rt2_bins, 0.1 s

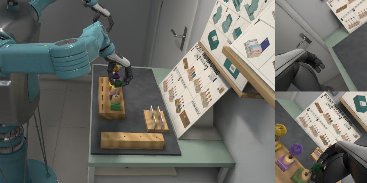R 484 -110 170, -2 -4 -100, 100 7 -2, 28, tips 15 25 125, 20 68 125, 4 68 126. L 423 372 212, -1 0 -100, -99 -17 1, 50, tips 15 -14 124, 24 -79 125, 6 -79 125. Base. Camera 376 -1062 715, 17 84 -52, 98 -12 13

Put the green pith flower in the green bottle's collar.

0 128 128 126 128 128 128 221 128 128 128 128 128 128 128 128 128 128 128 128 128 128 128 123 128 128 128 128 128 128 128 128 128 128 128 128
